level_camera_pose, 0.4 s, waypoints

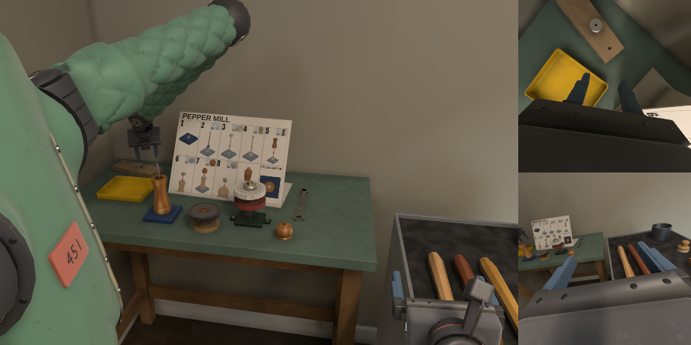R 272 432 520, 22 7 97, 97 -8 -21, 110. L -413 596 1436, -11 88 46, 97 0 24, 52. Base. Camera 721, 0 42 91, 100 1 0
R568608380522507597597492479110 L397649609489588546597500524052 B500500500

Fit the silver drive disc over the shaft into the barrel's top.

L380658636479587545590500543047
